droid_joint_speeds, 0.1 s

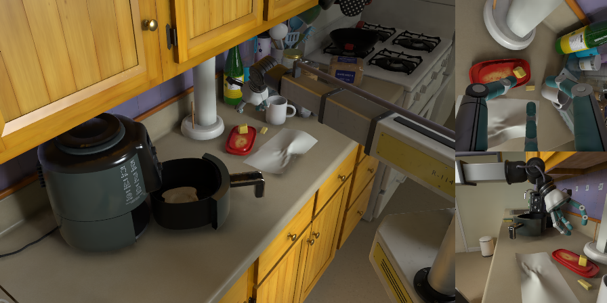R joints -29 134 137 -17 -56 88, 824 358 164, 61 6 -79, 49 -82 31, 55, tips 0 -36 147, 31 18 147, -31 18 147. Torso joints 793. Camera -451 610 881, 81 -11 -58, -14 -99 0

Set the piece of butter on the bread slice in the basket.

[0.00, 0.000, 0.000, 0.00, 0.00, 0.00, 0.61, 0.000, 0.000, 0.000, 0.000, 0.000, 0.000, 0.000, 0.000, 0.000, 0.000]
